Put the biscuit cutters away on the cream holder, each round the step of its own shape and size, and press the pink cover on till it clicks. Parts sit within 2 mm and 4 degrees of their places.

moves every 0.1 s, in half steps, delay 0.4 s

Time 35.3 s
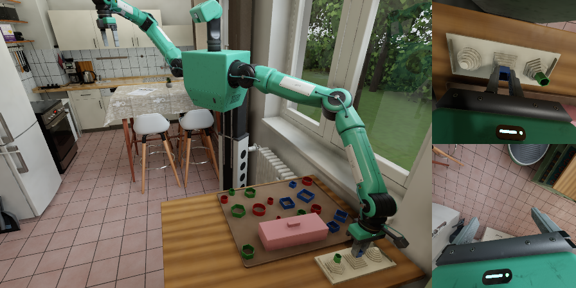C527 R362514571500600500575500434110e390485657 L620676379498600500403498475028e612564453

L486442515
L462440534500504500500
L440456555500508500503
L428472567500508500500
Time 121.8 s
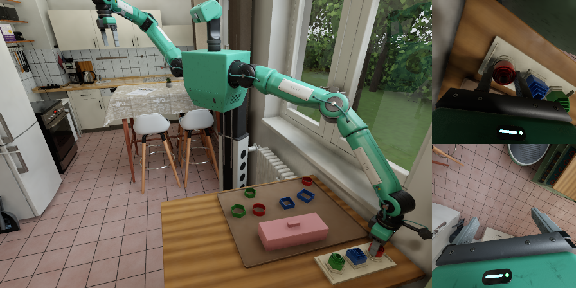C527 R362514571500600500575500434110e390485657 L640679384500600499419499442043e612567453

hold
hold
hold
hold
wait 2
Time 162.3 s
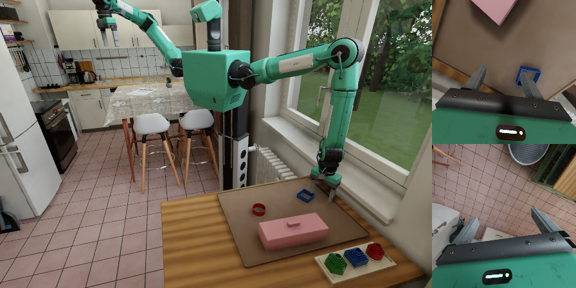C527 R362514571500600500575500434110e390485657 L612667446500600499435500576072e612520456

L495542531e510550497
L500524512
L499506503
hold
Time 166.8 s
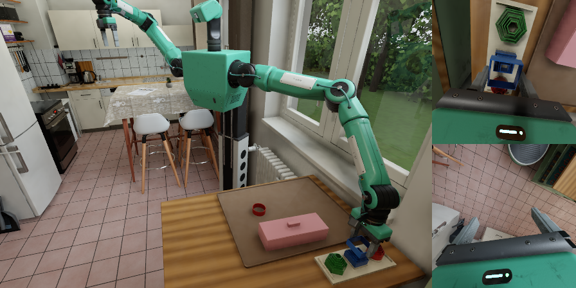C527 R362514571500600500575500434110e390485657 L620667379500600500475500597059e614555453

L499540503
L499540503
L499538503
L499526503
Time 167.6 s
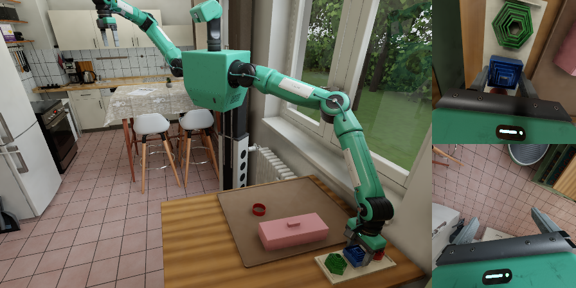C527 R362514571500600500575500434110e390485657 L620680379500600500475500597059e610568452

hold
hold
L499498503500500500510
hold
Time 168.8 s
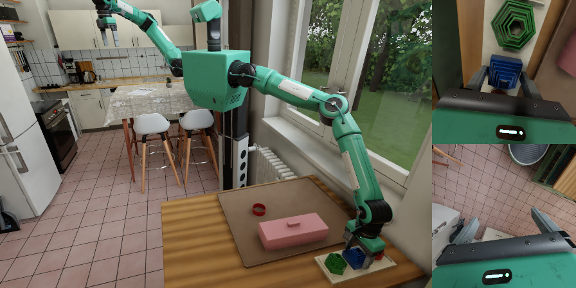C527 R362514571500600500575500434110e390485657 L620680379500600500475500597069e610569452

L422468568501504502500
L419484572
L419494572501502502500
L418498573501504502500
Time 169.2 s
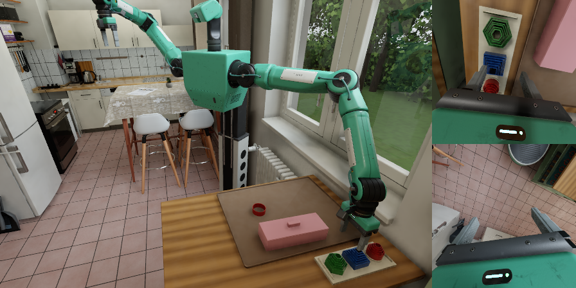C527 R362514571500600500575500434110e390485657 L612663386501600500476501597072e615547454

L417498571
L417500571501502502500
L419498572501504502500
L419498572
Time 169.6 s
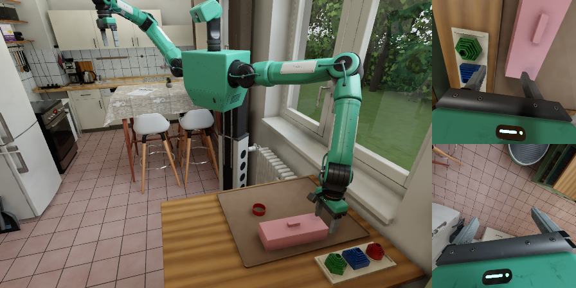C527 R362514571500600500575500434110e390485657 L595661401500600500479500598072e615534456

L419502572500502500500
L421506571500504500500
L420512569
L422520568501502502500
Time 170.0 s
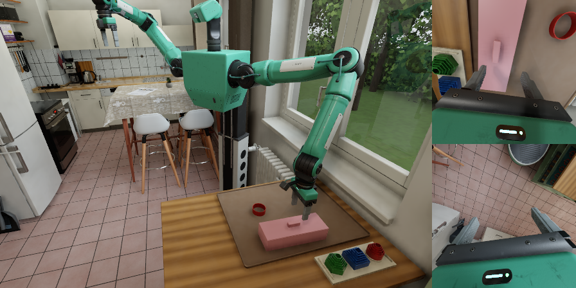C527 R362514571500600500575500434110e390485657 L576661417500600500481500598072e614530455

L427534565
L435550558498502501500
L453558542498504501500
L477556523500502500500
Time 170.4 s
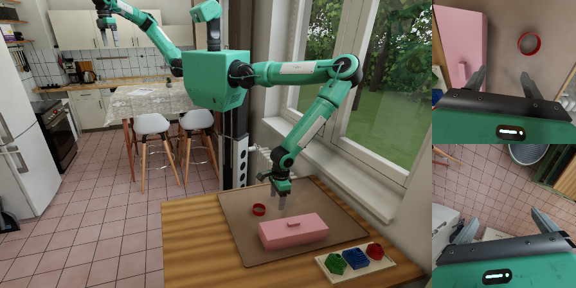C527 R362514571500600500575500434110e390485657 L559663433500600500483500599072e614535454

L493540511
L499518505
hold
hold
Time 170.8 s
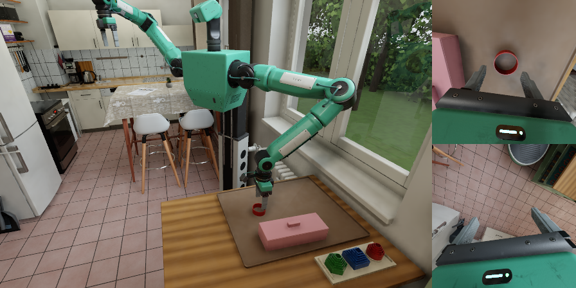C527 R362514571500600500575500434110e390485657 L546674443500600500485500599072e614555453

L503512501
L503526501
L501528502
L503522501
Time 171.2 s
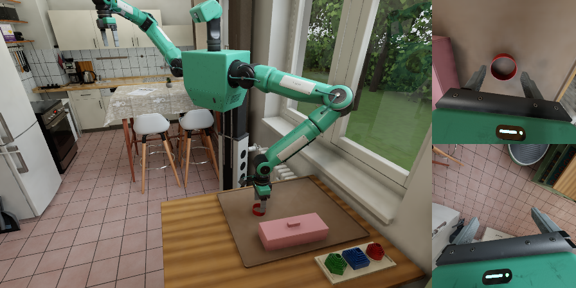C527 R362514571500600500575500434110e390485657 L546678444500600500485500599072e614561454

L501512502
L501504502
hold
L501500502
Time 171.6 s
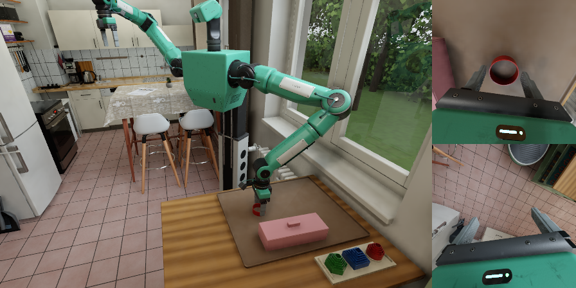C527 R362514571500600500575500434110e390485657 L546684444500600500485500599072e613565454

L500500500500500500481
hold
hold
hold
L501492502
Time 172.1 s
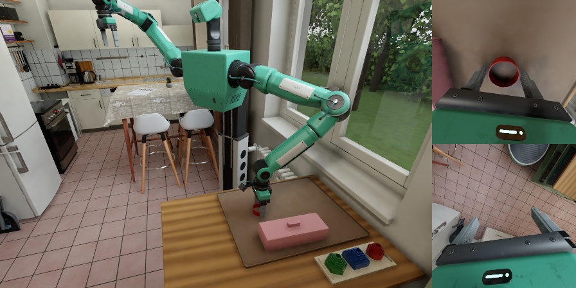C527 R362514571500600500575500434110e390485657 L546685444500600500485500599072e613567455

L504464500
L511434496
L528420485
L546420475
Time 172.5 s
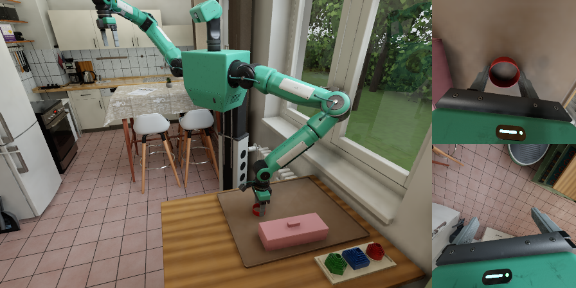C527 R362514571500600500575500434110e390485657 L546685443500600500485500599058e613567455

L561432466501502502500
L575446457e500400512
L582462450e495422510
L586474448e493440509
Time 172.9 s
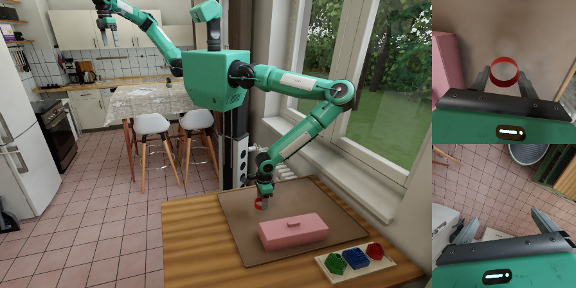C527 R362514571500600500575500434110e390485657 L549673441500600499485501599058e614553453

L589484446499502498500
L588492445
L589496446
L590498448
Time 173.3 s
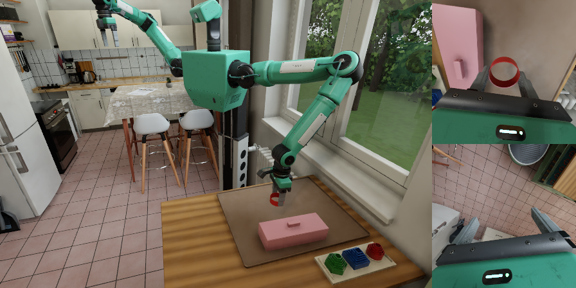C527 R362514571500600500575500434110e390485657 L564661432499600500486500599058e614531455

L588498449500502500500
L587498447
L589498446499502498500
L588498449
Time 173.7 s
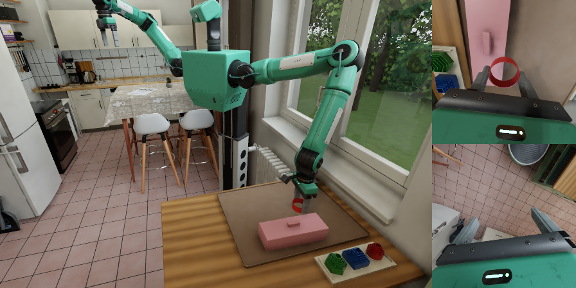C527 R362514571500600500575500434110e390485657 L584659419500600500487500599058e613524457

L588500449
L587500447500502500500
L587502447
L587506447499502498500
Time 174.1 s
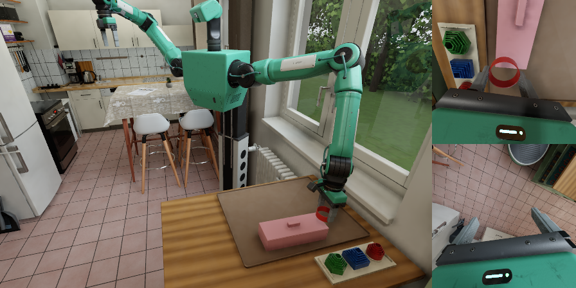C527 R362514571500600500575500434110e390485657 L603659407499600500488500599058e616527458

L584512449
L578520455
L554530470
L525536487
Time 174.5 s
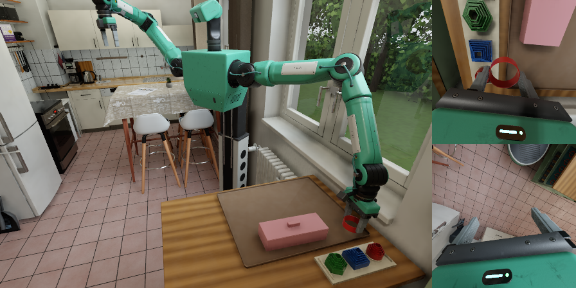C527 R362514571500600500575500434110e390485657 L623659395499600500489500599058e617536457

L509522499
L502506503
hold
hold
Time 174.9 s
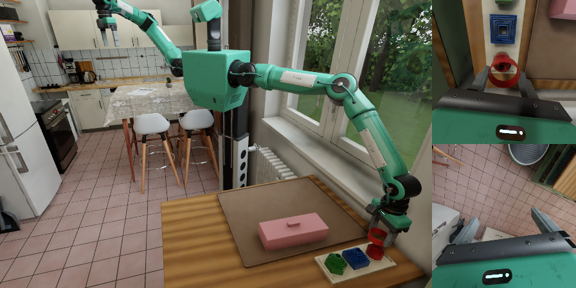C527 R363514571500600500575500434110e390485657 L639664384499600500489500599058e615552454

L500502504
L500510504
L500528504
L499544503
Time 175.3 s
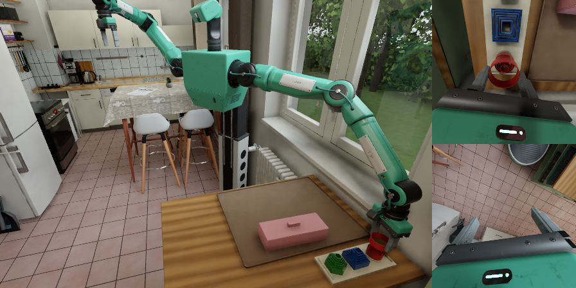C527 R362514571500600500575500434110e390485657 L640668384500600500489500599058e614556453

L499552503
L499548503
L499534503
L501516502
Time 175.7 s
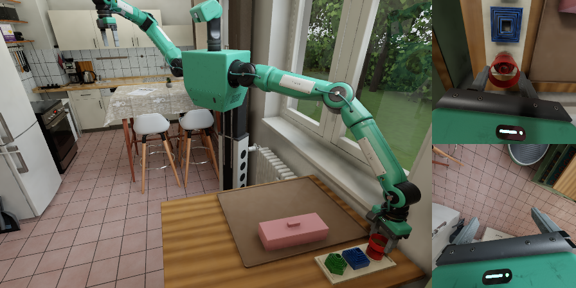C527 R362514571500600500575500434110e390485657 L640671384500600500489500599058e613559453

L499508503
L499504503
hold
hold
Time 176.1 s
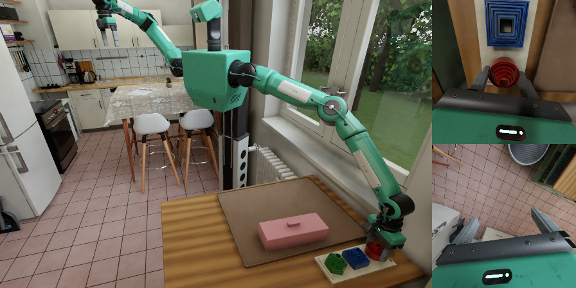C527 R362514571500600500575500434110e390485657 L640682384500600500489500599058e610571452

L499498503500500500511
hold
hold
hold
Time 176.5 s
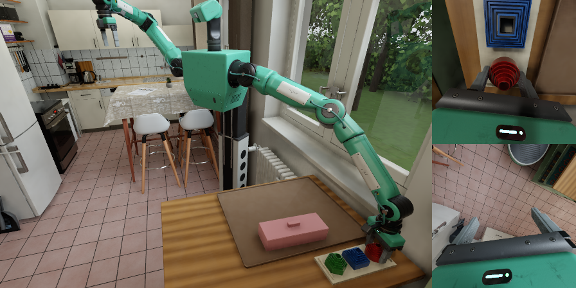C527 R362514571500600500575500434110e390485657 L640683384500600500489500599058e609573452

L499492503
L496466505
L491440505500496500500
L485434509500482500500
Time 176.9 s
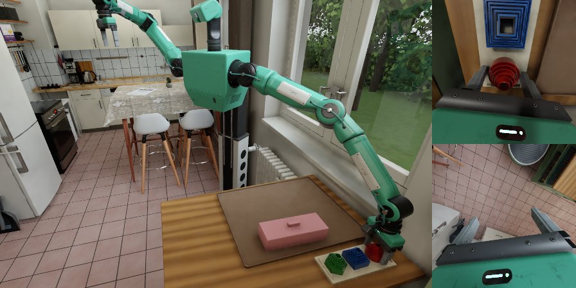C527 R362514571500600500575500434110e390485657 L640683384500600500489500599069e609573452

L475444513500470500495
L469454514500466500500
L463460513500464500500
L458466516500464500500
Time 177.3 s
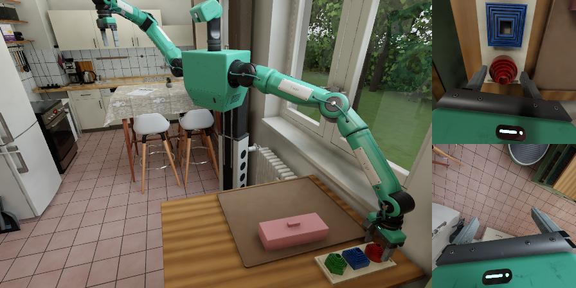C527 R362514571500600500575500434110e390485657 L639677384500600500488500599069e612564452

L455472518500464500500
L453476519501466502500
L451480520499466503500
L451484520498464501500
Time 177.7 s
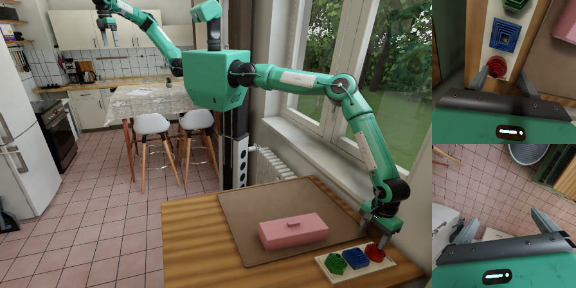C527 R362514571500600500575500434110e390485657 L633667387500600500463500593064e615550454

L450488521500464500500
L448492522500464500500
L449492519500464500500
L449494519500464500500
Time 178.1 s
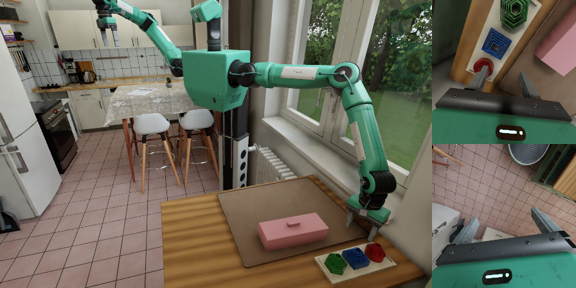C527 R362514571500600500575500434110e390485657 L622662391500600500440500580064e616541456

L450496521500466500500e502494503
L450498521500464500500
L449498519500464500500
L450498521500464500500
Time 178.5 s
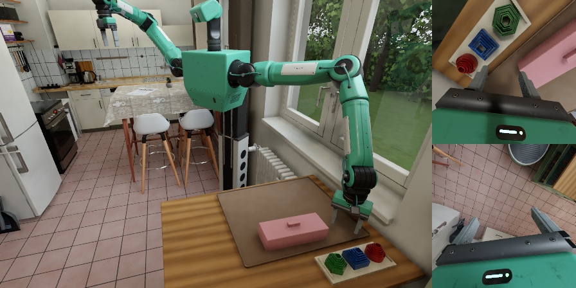C527 R362514571500600500575500434110e390485657 L611660395500600500420500560064e616536456

L450498521500464500500
L447500520500464500500
L449500519500466500500
L450500521498464501500
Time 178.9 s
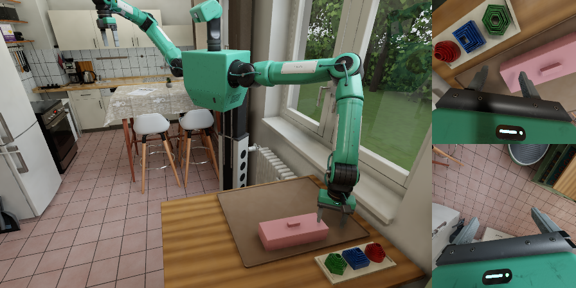C527 R362514571500600500575500434110e390485657 L599660399500600500407500536064e616534457

L450502521498464501500
L450504521500466500500
L450504518500468500500
L458514516501478502500
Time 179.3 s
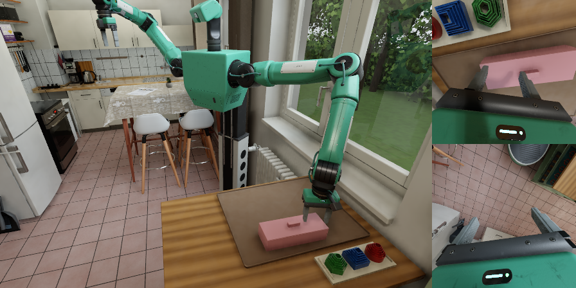C527 R362514571500600500575500434110e390485657 L588660403500600500400500510064e616534456

L469520514
L485514509500498500500
hold
hold
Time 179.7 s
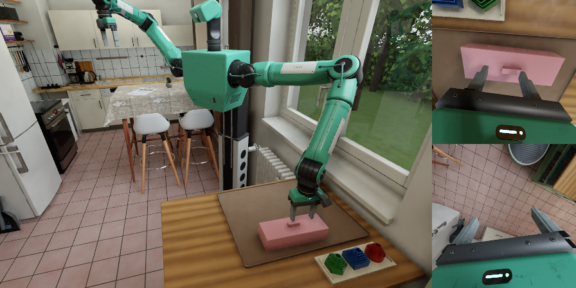C527 R362514571500600500575500434110e390485657 L577661407500600500401500483064e615537455

hold
hold
L498508501
L498520501
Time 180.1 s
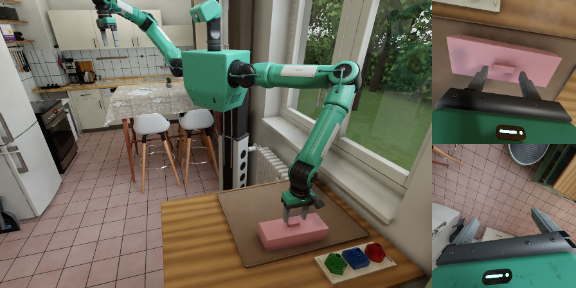C527 R362514571500600500575500434110e390485657 L572664408500600500402500479064e615541454

L499530503
L499532503
L501522502
L501508502
L501500502
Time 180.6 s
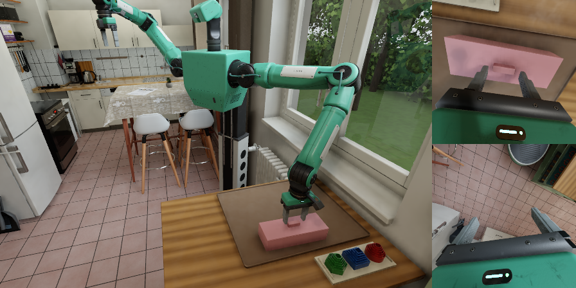C527 R362514571500600500575500434110e390485657 L572667408500600500402500479064e615543454

L499500503
L499500503500500500474
hold
hold
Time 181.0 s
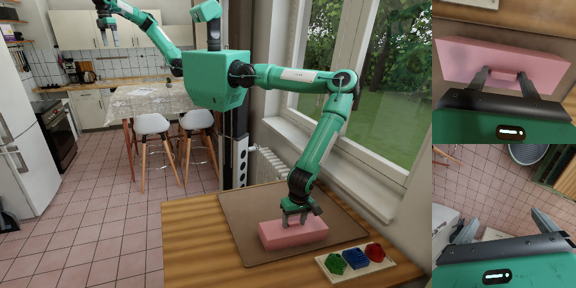C527 R362514571500600500575500434110e390485657 L572672408500600500402500479064e615547454

hold
L502494503
L504466500
L512434493
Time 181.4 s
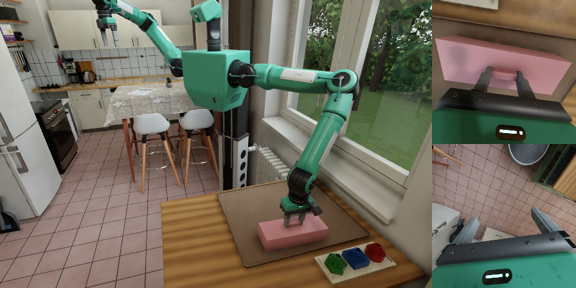C527 R362514571500600500575500434110e390485657 L572672408500600500402500479049e615548454

L528416485
L546418475500498500500
L564436464
L580454454500498500500
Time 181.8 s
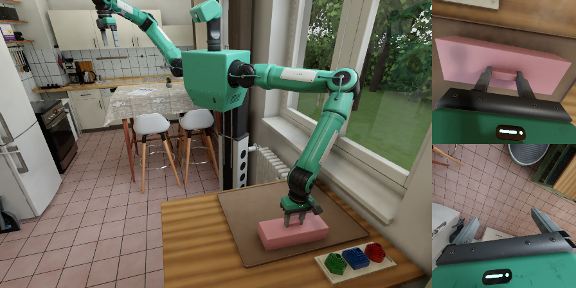C527 R362514571500600500575500434110e390485657 L572669408500600500402500479049e615545454

L587474450500496500500
L587488450
L588494449499498498500
L588496449
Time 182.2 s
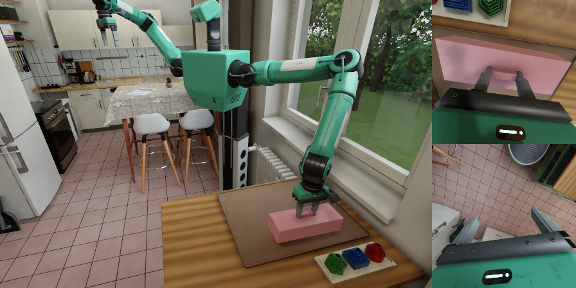C527 R362514572500600500575500434110e390485657 L582653402500600500402500478049e615530457

L588500452499498498500
L581504456
L558514468
L532522483
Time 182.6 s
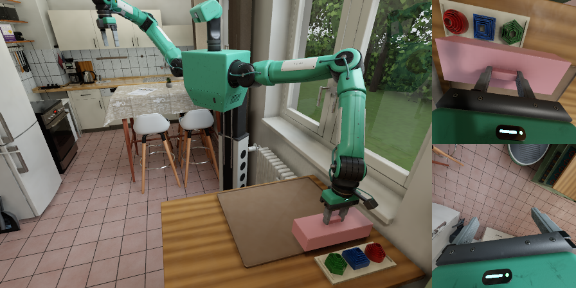C527 R362514571500600500575500434110e390485657 L601650390499600501403499476049e616532457

L513514494
hold
hold
L499496505
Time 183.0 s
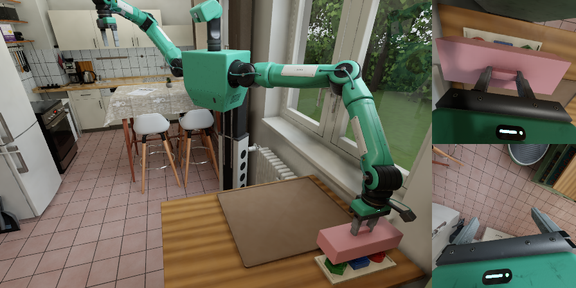C527 R363514571500600500575500434110e390485657 L618652380499600501403499475049e616542455

hold
hold
L499512503
L500526504500498500500
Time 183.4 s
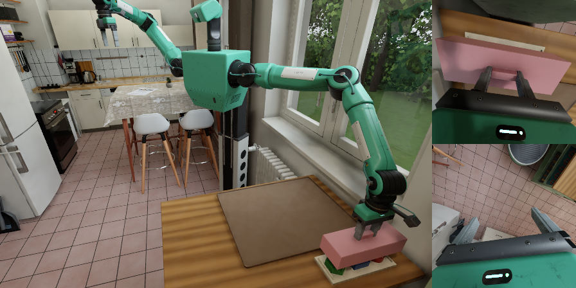C527 R362514571500600500575500434110e390485657 L620654379500600500403500476049e615544454

L499536505
L499538503
L499540503
L502536503
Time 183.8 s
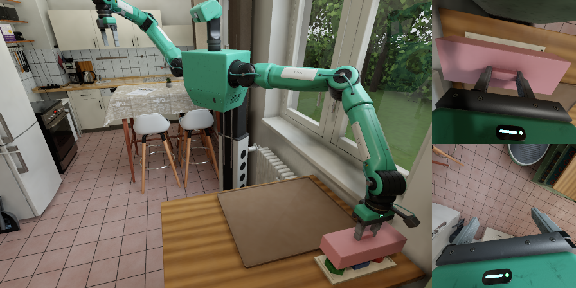C527 R362514571500600500575500434110e390485657 L620655379500600500403500475049e615546454

L500524504
L499514503
L499506503
L499502503
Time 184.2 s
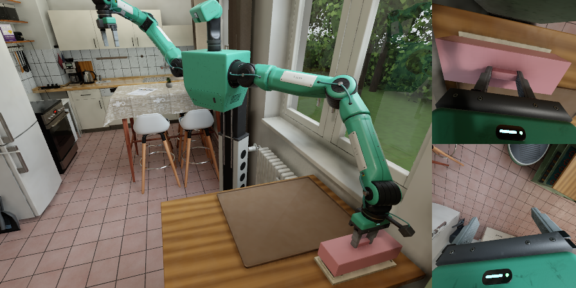C527 R362514571500600500575500434110e390485657 L620665379500600501403500475049e614553453

hold
hold
hold
L499504503
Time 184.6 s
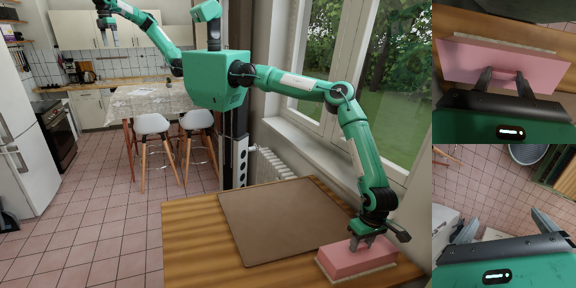C527 R362514571500600500575500434110e390485657 L620669379500600500403500475049e613557453

L499510503
L499516503
L499520503
L499522503
hold
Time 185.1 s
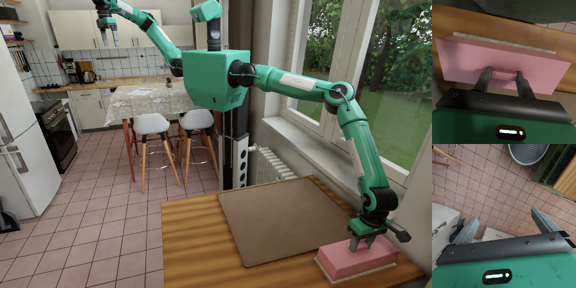C527 R362514571500600500575500434110e390485657 L620670379499600500403499475049e613558453

L501522502
L501520502
L499512503
L498504501
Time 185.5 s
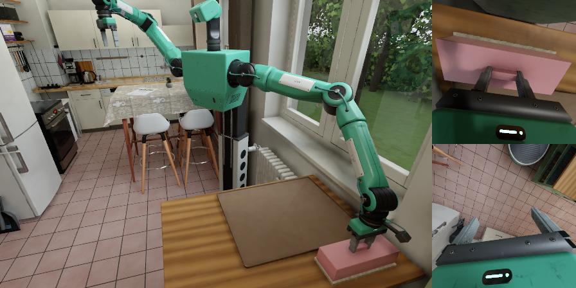C527 R362514572500600500575500434110e390485657 L620670379500600500403500475049e613559452

L498498501
L499492503
hold
hold
hold
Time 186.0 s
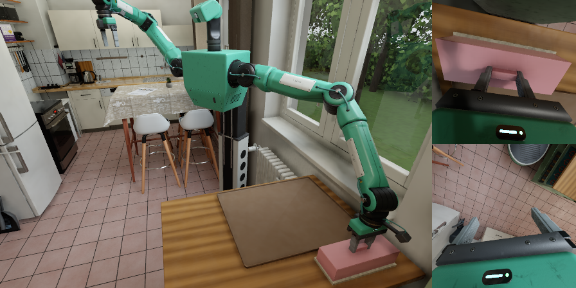C527 R362514571500600500575500434110e390485656 L620670379500600500403500475049e613558453

L501494502
L501498502500500500521
hold
hold
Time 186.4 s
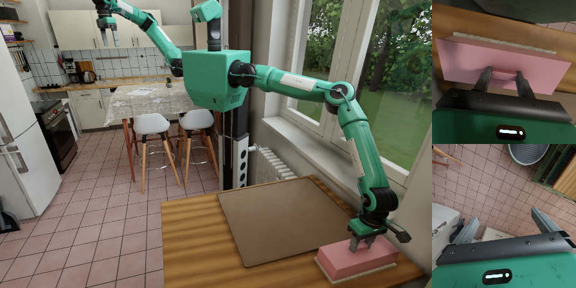C527 R363514571500600500575500434110e390485657 L620670379500600500403500475049e613558453

hold
L499492503
L499468503
L500438504499500498540
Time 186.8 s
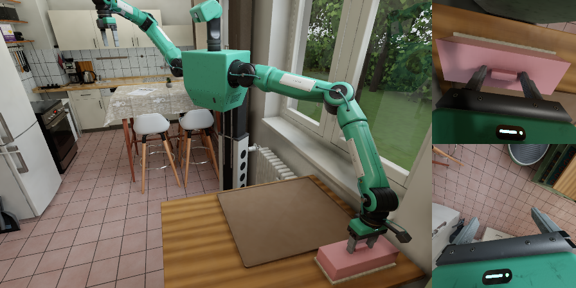C527 R362514571500600500575500433110e390485657 L620670379499600500403500475070e613558453

L496416512
L488412526
L476422542e512410523
L469434554
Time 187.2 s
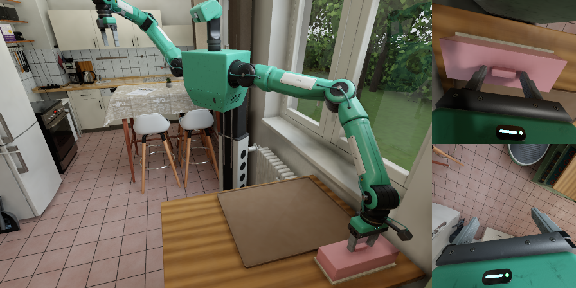C527 R363514571499600500575500434110e390485657 L620665379500600500403500475070e613556453

L472452550501500502500
L479468538
L489484521
L498494508
